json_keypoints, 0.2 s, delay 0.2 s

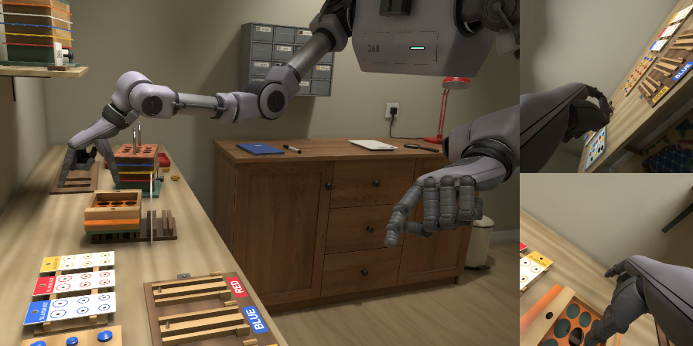R 711 -291 131, 0 0 -100, 94 -34 0, 68, tips 15 -10 124, 26 104 125, 5 43 79, -11 40 66, -27 38 59. L 472 388 185, 43 30 -85, -90 25 -36, 0, tips 32 -78 94, 26 -110 121, 5 -40 64, -11 -38 59, -27 -36 54. Base. Camera 926 629 396, -58 -78 -26, -81 58 5
{"right": {"points": [711.0, -291.7, 251.3, 669.4, -276.4, 131.4, 752.4, -306.1, 131.2], "thumb": [14.7, -9.8, 123.6], "index": [25.8, 103.8, 125.0], "middle": [5.0, 42.9, 79.2], "ring": [-11.3, 40.3, 66.2], "little": [-27.1, 37.7, 59.1]}, "left": {"points": [420.6, 351.8, 287.7, 462.7, 390.1, 181.6, 480.7, 385.0, 188.7], "thumb": [32.4, -78.2, 94.0], "index": [26.5, -110.1, 121.2], "middle": [5.0, -40.1, 64.2], "ring": [-11.2, -37.7, 58.9], "little": [-26.8, -36.0, 54.4]}, "base": [0.0, 0.0, 0.000]}

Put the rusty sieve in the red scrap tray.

{"right": {"points": [703.2, -297.1, 254.2, 663.4, -283.2, 134.0, 744.5, -311.3, 134.5], "thumb": [15.7, -4.3, 124.9], "index": [25.8, 101.7, 125.7], "middle": [5.0, 43.9, 74.2], "ring": [-11.4, 40.3, 66.3], "little": [-27.3, 37.8, 59.3]}, "left": {"thumb": [32.3, -78.2, 94.0], "index": [26.7, -109.6, 121.0], "middle": [5.0, -39.9, 65.0], "ring": [-10.8, -37.7, 58.9], "little": [-26.9, -36.0, 54.3]}, "base": [-0.1, -0.1, 0.000]}
